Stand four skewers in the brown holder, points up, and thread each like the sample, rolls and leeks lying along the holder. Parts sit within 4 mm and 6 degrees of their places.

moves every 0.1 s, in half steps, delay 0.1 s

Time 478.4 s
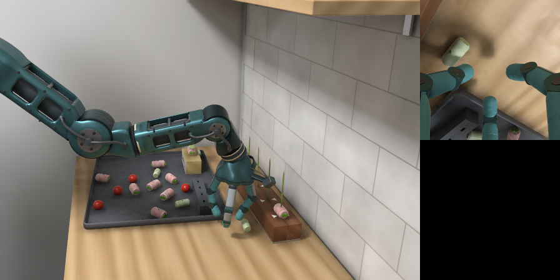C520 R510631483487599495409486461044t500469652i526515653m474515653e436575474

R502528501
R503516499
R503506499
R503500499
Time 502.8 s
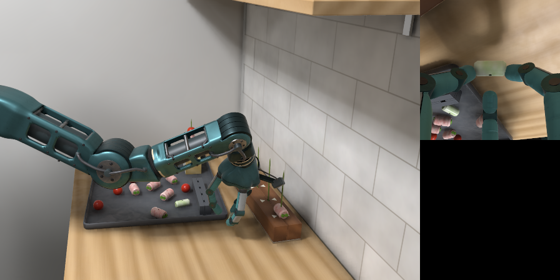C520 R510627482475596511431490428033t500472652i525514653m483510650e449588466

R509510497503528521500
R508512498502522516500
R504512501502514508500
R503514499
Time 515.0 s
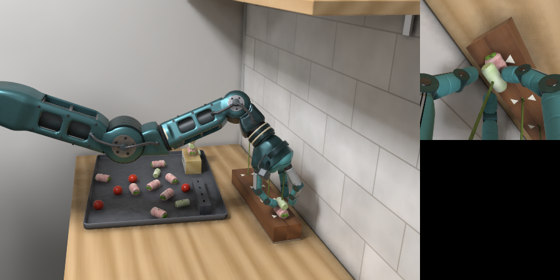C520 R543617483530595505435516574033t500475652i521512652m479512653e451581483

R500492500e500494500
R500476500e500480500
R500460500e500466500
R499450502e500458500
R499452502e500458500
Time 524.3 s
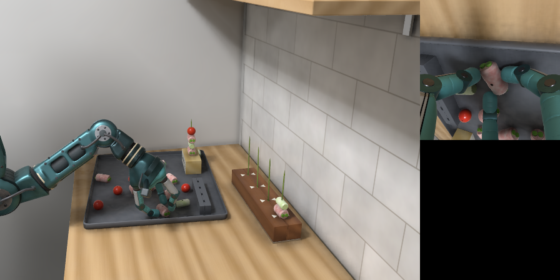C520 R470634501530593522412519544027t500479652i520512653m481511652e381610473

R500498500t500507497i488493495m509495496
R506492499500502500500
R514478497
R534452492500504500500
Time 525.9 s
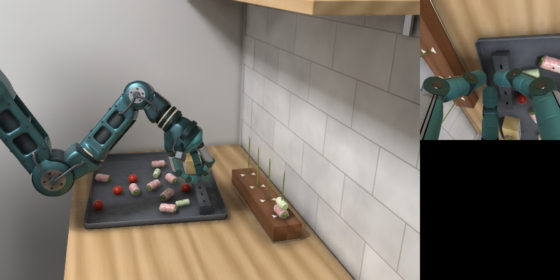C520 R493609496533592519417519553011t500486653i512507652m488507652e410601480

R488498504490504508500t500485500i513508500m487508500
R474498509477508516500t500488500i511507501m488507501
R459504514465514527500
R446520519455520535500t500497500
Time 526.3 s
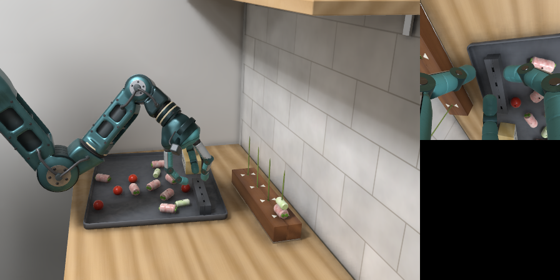C520 R488609497526596506418519555041t500471652i525514652m475514652e412600484

R439536522448522537500m499501500
R443554520452520535500
R455560513462514527500
R472548505477508516500
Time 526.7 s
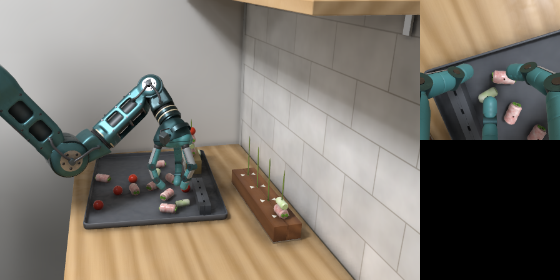C520 R476618500499596471422518560045t500469653i526515653m473515653e413596495

R487528501490504508500
R496512499
R499504502499500502500
hold
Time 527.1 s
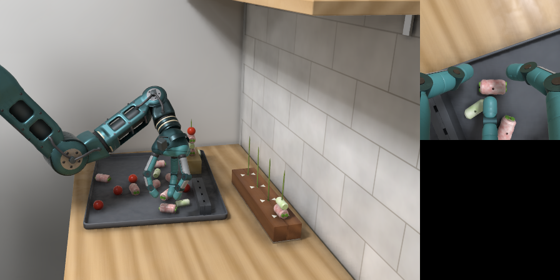C520 R473623500493593463423519561045t500469653i526515653m473515653e412596497

hold
R501506503
R499514504
R498522511
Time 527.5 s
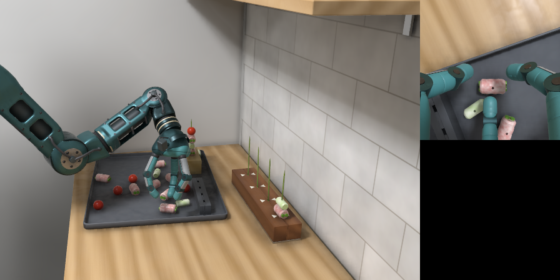C520 R473624501493593463423519561045t500469653i526515653m473515653e412596497

R497528515
R498530513
R497528508
R499522502
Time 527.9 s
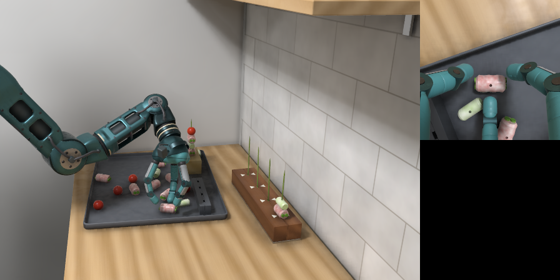C520 R472630503493593463423519561045t500469653i526515653m473515653e411596497

R500518500t500503500i497498500m503498500
R500512500t500509500i492496500m508496500
Rt500512500i489494500m511494500
Rt500512500i489494500m511494500
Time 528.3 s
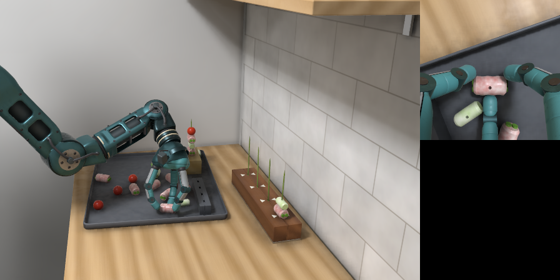C520 R472633503493593463423519561034t500475653i522513653m477513653e411597497

R500500500t500501499i497498498m503498498
Rt500502497i495497496m507496495
Rt500505496i491495494m511494493
R501500498501500498500t500503498i495497497m508496496
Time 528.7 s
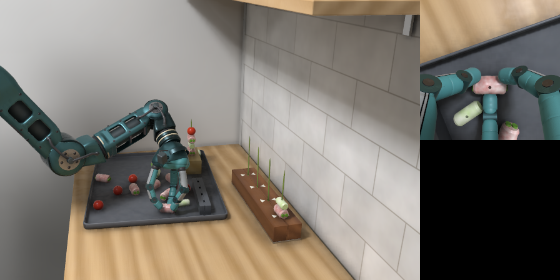C520 R472633503493593463423519561026t500479651i517510652m480512652e411597497

R501490498505502496500
R502476497509504494500
R508446491520510482500
R516420484532518471500t500503499i496498498m508496497
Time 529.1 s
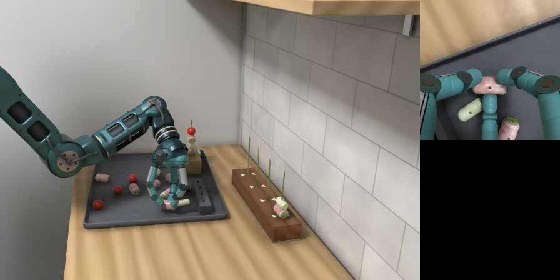C520 R473630503496595468425519564023t500481651i516509651m481511652e410597496

R522404479544526460500
R524402475553530454500i495497498m509495497
R525400474560532451500t500504499i494497498m510494496
R527402475563534453500i493496497m511494495
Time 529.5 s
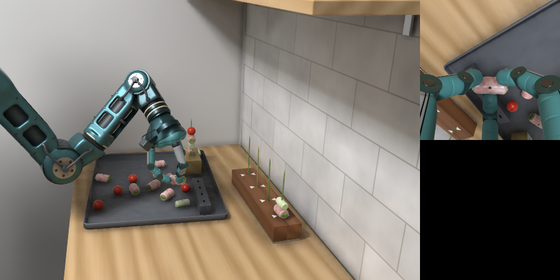C520 R479607499529596505448511585022t500482650i515509650m481511652e411599489

R527410477564534456500
R529424479566534460500t500502499i496497498m509495496
R529454479569532462500t500501500i498499499m507496497
R530482481570532465500
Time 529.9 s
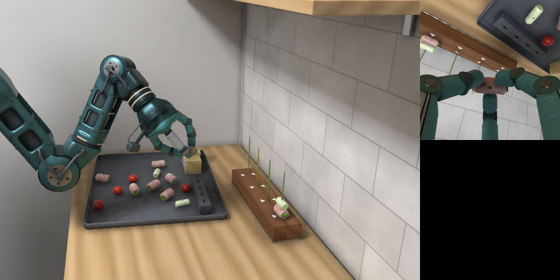C520 R485591496557575533467484593020t500482650i514508650m481511652e412600483

R530498484572532469500i497498498
R532502485575534471500t500502499i496498498m509495496
R532506488576532477500t500503498i495497497m510494495
R533506491577532479500t500504498i494497497
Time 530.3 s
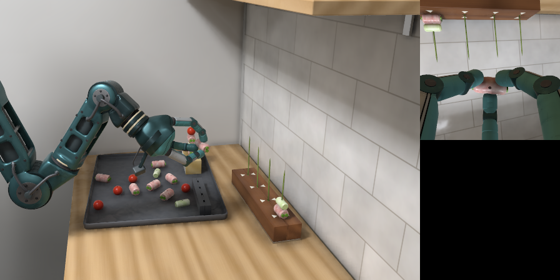C520 R493590492580537547481442579020t500482651i514508650m481511652e400606474

R533506494578532485500
R535506495580530492500
R536506497582530497500
R536504500581530502500
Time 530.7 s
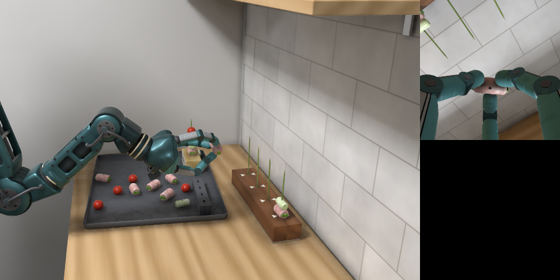C520 R501589491593500535488406531019t500483650i514508650m481511652e390608471

R535502505579528508500
R537500506578528514500
R537500510578528521500
R537498513577526525500
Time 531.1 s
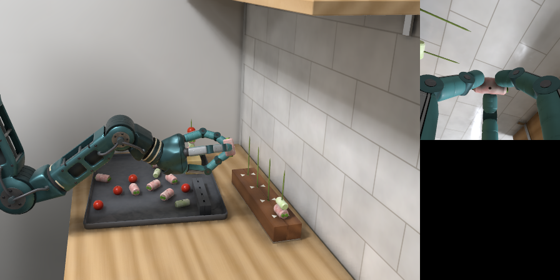C520 R508590491599493515496402482019t500483650i514508650m481511652e392608472

R537498513576526530500
R537498513573528535500
R536496515570528540500
R535494516567528543500
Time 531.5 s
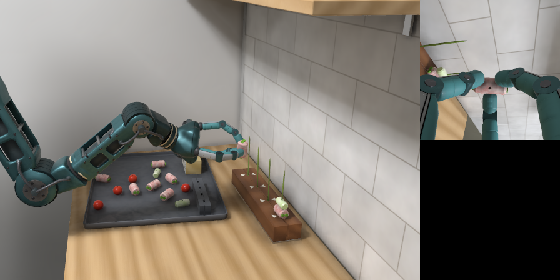C520 R516590493599514496507427432019t500483650i514508650m481511652e403605475

R537494517565530546500
R537496517563530550500
R537496517562530551500
R537494517560530555500
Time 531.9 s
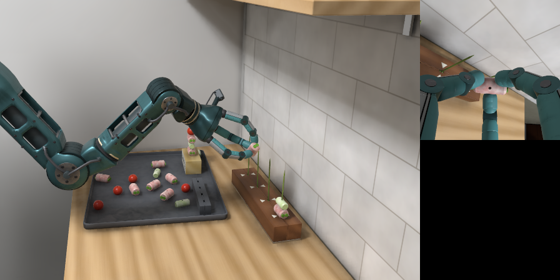C520 R524590497586550490507470405019t500483650i514508650m481511652e421596478

R537494517558532556500
R535496516554530556500
R532496514544526549500
R525496510535522541500
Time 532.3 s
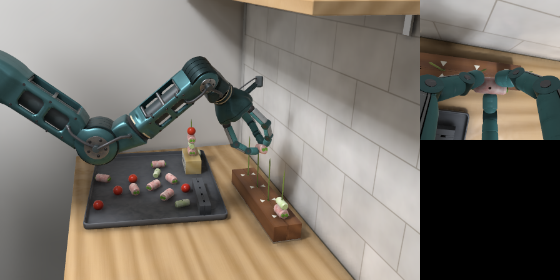C520 R531590501557582501488510401019t500483650i514508650m481511652e438580477

R514498507524514526500
R507500504511508512500t500501499i497498498m508495496
R502500501505502503500t500499500i498499499m507496497
hold
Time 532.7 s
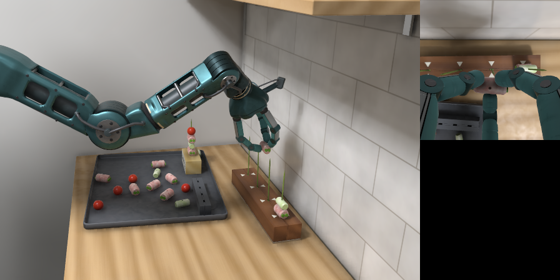C520 R533590503542590509476521405019t500483650i514508650m481511652e445571476

hold
Rt500501500
hold
R498500496501498498500
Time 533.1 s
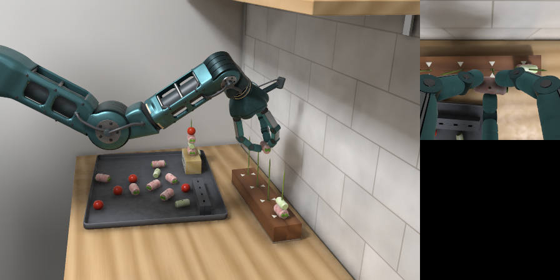C520 R533590503543590510477522405020t500482650i514508650m481511652e445571476

R497500491504494498500
R497504486506494499500
R499508487506494499500
R498508492
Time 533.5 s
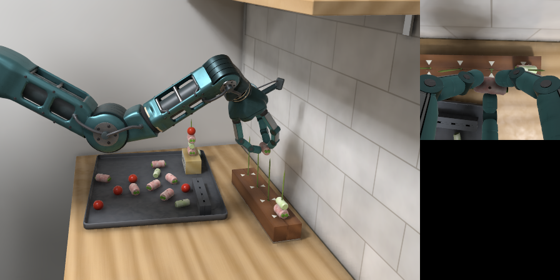C520 R533590501543589514480525405020t500482650i514508650m481511652e445572474

hold
hold
hold
R502492501
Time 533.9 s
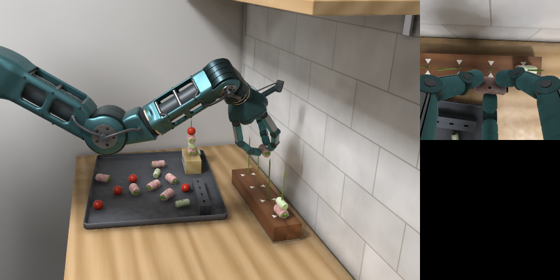C520 R533591500543589515481525405020t500482650i514508650m481511652e445572473

R503486502501498498500
R503486502
R504490501503498499500
hold
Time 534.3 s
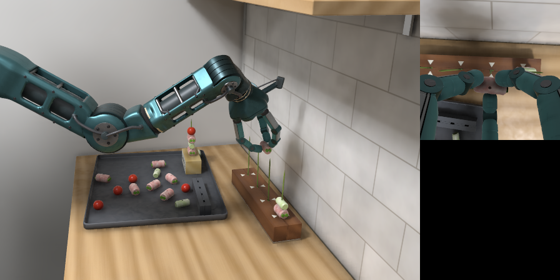C520 R533589501544588516483526405020t500482650i514508650m481511652e445571472

hold
hold
R502504501
R508510503
R514514507498498499500
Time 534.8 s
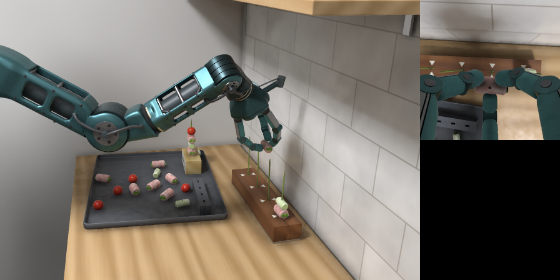C520 R534589501544588517483527405020t500482650i514508650m481511652e446570472

R519512508
R517512507
R511512505
R503510502
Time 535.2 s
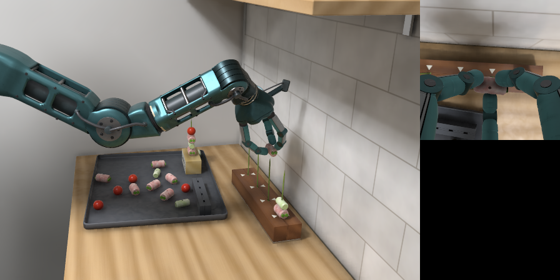C520 R537592502544588517484526405020t500482650i514508650m481511652e447568473

R500508500
R500508500
R500510500
hold
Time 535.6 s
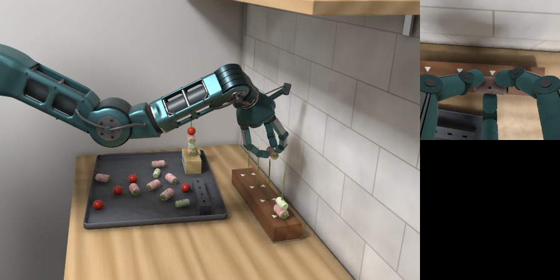C520 R538594502544588517484526405020t500482650i514508650m481511652e447568473

hold
Ri497498499
Rm508495497
R498502499t500502499m508495496
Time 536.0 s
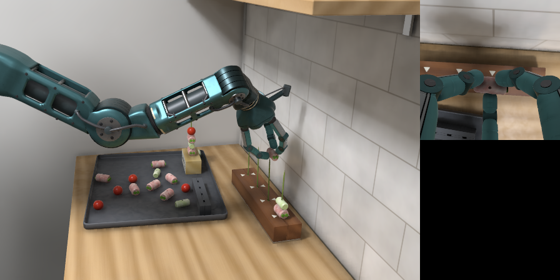C520 R538594503544588517484526405020t500482650i514508650m481511652e447569473

R498512499i496498498
R498524499m509495496
R497548501t500503499i494497497m510494496
R494572498
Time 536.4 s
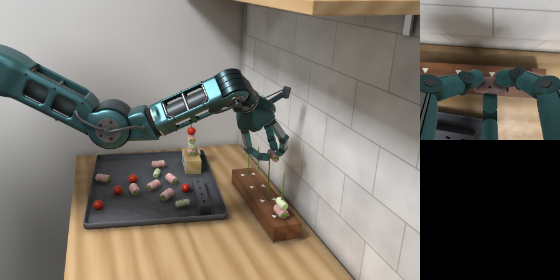C520 R538596503545587517484527405020t500482650i515508650m482510651e447569473

R492596497
R504580501t500504499i496498499m505497498
R500574500i497498499m503498499
R497554501t500498503i504502505m493504505
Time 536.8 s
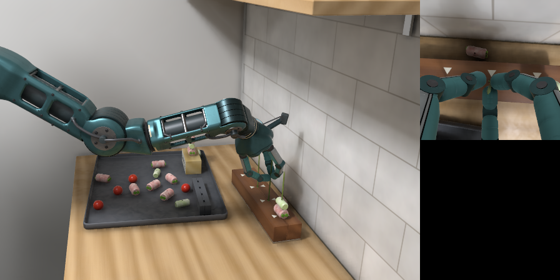C520 R538613502543588517484526405005t500487649i508505648m491505648e444573473

R498526499t500498504i507504505
Rt500496502i505503503m496502503
Rt500503499i496498498m505497498
Rt500498500i502501500m499500500
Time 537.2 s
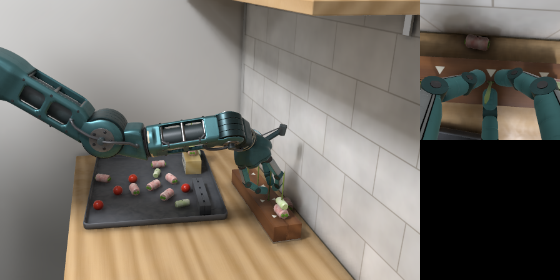C520 R537619502544588517484526405015t500484652i513508652m486508652e443574473

R500492500t500493501i507504501m493504501
R500482500t500486501i514508502m487508502
R502456494502504501500t500483500i516509501m485509501
R505428482502508504500t500482500i516509500m484509500
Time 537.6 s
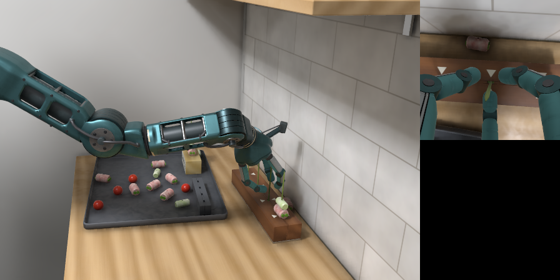C520 R537616502544588517484526405031t500475653i520512652m480512653e443574473

R512408457503520509500t500482500i516509500m484509500
R518402430506532516500t500482500i516509500m483510500
R522420411508542520500t500483500i517510500m483510500
R527446400509548523500t500485500i515509500m485508500
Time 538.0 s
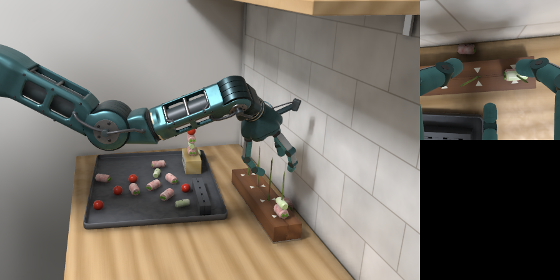C520 R540597491539591513465528411075t500453653i539523653m460523653e447569470

R525476406509546523500
R522494418507540519500
R514512444504528512500
R507520471501514506500
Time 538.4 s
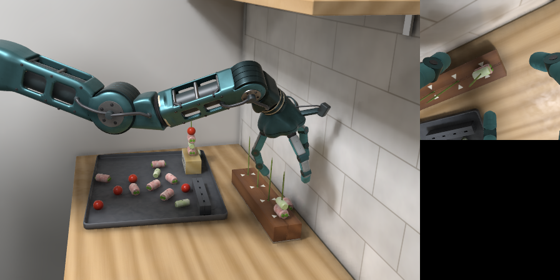C520 R545593472528596508435525428101t500441653i551530653m449529653e452557462

R502518489499506502500
R502508497
hold
hold
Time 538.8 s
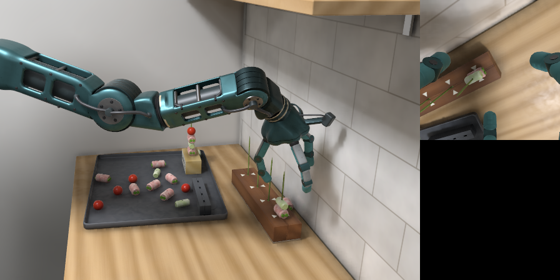C520 R545596469526596507431524431102t500441653i551530653m449530653e453555461

hold
R499506502
R499518502e500518500
R499532502e500532500
R500546500e500540500
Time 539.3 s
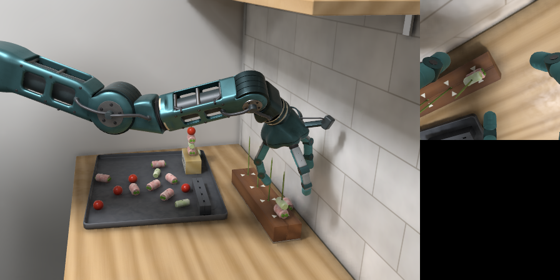C520 R545598469527596507432524431102t500441653i552530653m449530653e453557461

R503546499e500538500
R500542500e501538498
R500534500e501536498
R500536500e500538500
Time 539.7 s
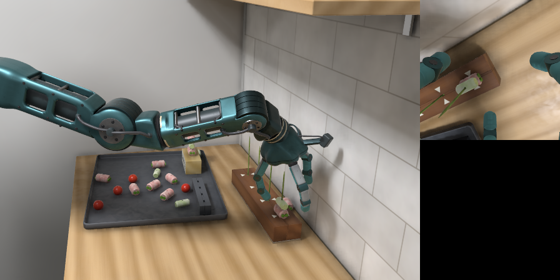C520 R545608469527596507432524431102t500441653i552530653m449530653e453565461

R500540500e501540498
R500538500e500540500
R500540500e500540500
R500538500e500540500
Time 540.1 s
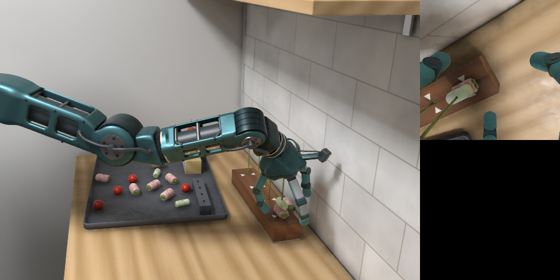C520 R545616469527596507432524431102t500441653i552530653m449530653e453573461

R499534502e501540498
R500522500e503532499
R500510500
hold
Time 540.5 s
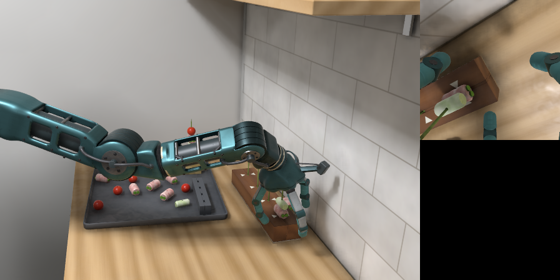C520 R545622469527596507432524431102t500441653i552530653m449530653e453582461

hold
hold
hold
R500510500
